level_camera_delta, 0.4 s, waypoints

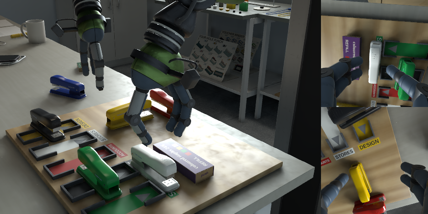R -158 287 840, 0 100 0, -36 0 93, 90, tips 0 -54 145, 12 52 147, -12 52 147. L -1 292 565, 4 100 3, -81 5 -58, 40, tips 0 29 146, 12 -28 146, -12 -28 146. Camera 1160, 0 40 92, 100 1 0

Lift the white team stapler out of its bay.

R501500497500500500501t500500500i500500500m500500500 L502500498500499500499t500500500i500500501m500500501
